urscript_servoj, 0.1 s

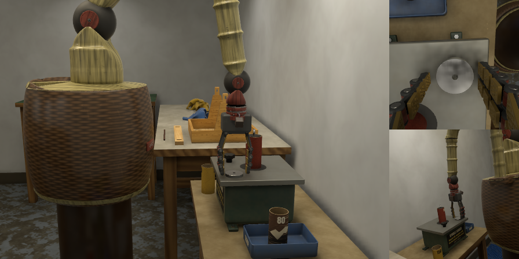R joints -12 26 49 96 0 10 -94, 458 91 197, -1 0 -100, -96 -28 1, 71. Torso joints 425. Base. Camera 596 -1128 574, -21 96 -20, 98 22 0
servoj([-0.2074, 0.4500, 0.8516, 1.6734, 0.0040, 0.1673, -1.6488])
rq_move(117)
set_torso([0.425])
set_base([0.000, 0.000, 0.0000])

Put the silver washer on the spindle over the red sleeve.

servoj([-0.2070, 0.4575, 0.8554, 1.6683, 0.0037, 0.1584, -1.6489])
set_base([0.000, 0.000, 0.0001])
